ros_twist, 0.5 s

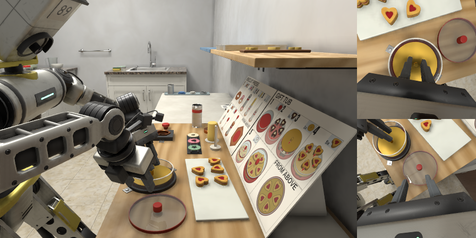R 367 -175 120, 23 45 -86, 89 -46 0, 45. L 389 38 57, 36 -23 -90, -53 -85 0, 23. Base. Camera 424 -673 424, 6 95 -29, 100 -7 0

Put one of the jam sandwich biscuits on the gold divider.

right_twist: {linear: {x: 0.000, y: 0.000, z: 0.000}, angular: {x: 0.00, y: 0.00, z: 0.00}}
right_gripper: {position: 0.045}
left_twist: {linear: {x: 0.204, y: -0.039, z: 0.012}, angular: {x: -0.05, y: -0.09, z: 0.06}}
left_gripper: {position: 0.052}
cmd_vel: {linear: {x: 0.000, y: 0.000}, angular: {z: 0.000}}
